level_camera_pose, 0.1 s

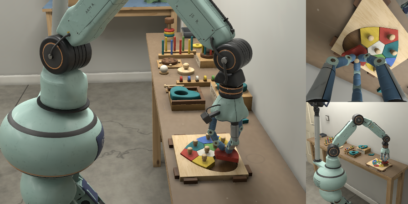R 191 555 976, 1 100 1, -20 -1 98, 7, tips 0 -12 145, 9 6 145, -10 6 144. Base. Camera 613, 0 40 92, 100 1 0
R548639494501600501480499598007t500500500i500500500m500500500 B500500500

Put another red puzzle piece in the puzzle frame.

R548640494500600500479500598017t500522486i474483478m526484479
